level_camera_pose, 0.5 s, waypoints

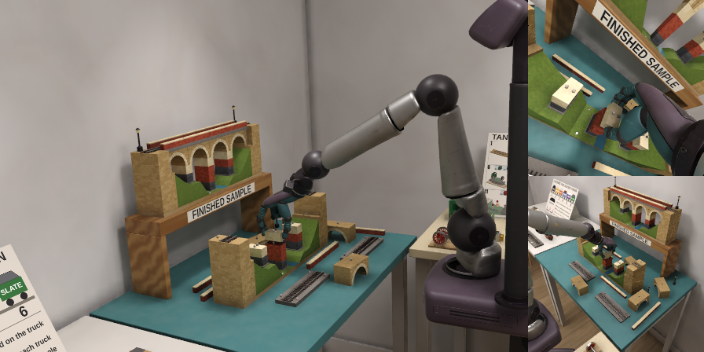R -4 529 1574, -7 100 5, -86 -9 51, 45, tips 15 15 125, 24 75 126, 6 75 125, -10 42 56, -22 41 51. Camera 643, -1 23 97, 100 6 0
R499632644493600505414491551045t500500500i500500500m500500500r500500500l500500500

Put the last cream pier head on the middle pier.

R499635644494600505414492550031t501515498i499492499m501493499l501499501
